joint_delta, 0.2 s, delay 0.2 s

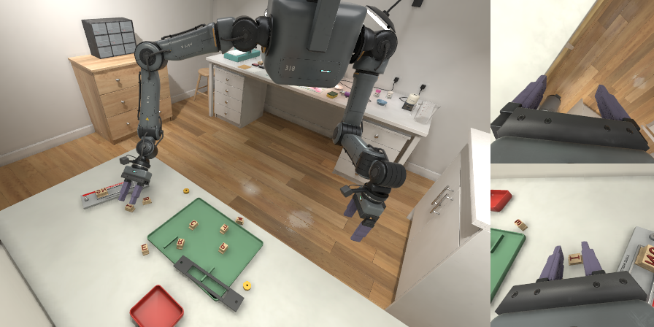R joints 4 78 -81 78 38 -13 -80, 333 -658 857, 75 -25 -61, -31 -95 0, 36. L joints 15 -6 -11 93 11 -104 80, 520 125 977, 8 -12 -99, -98 19 -10, 94. Torso joints 646. Base. Camera 973 -303 1580, -77 10 -63, 5 99 10

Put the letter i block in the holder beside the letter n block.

R495453502439507514510500 B500500500
